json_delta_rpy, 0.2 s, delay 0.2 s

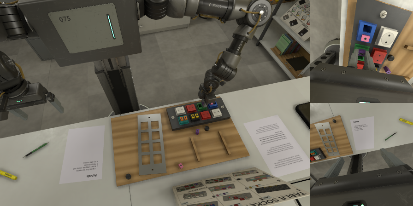R 367 -202 428, 0 0 -100, 0 -100 0, 110. L 253 478 73, 0 0 -100, 100 0 0, 19. Base. Camera 745 130 935, -54 7 -84, 20 98 -4

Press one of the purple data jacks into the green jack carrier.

{"left": {"position": {"x": 0.4, "y": 0.1, "z": -1.9}, "grip": 0.08}}
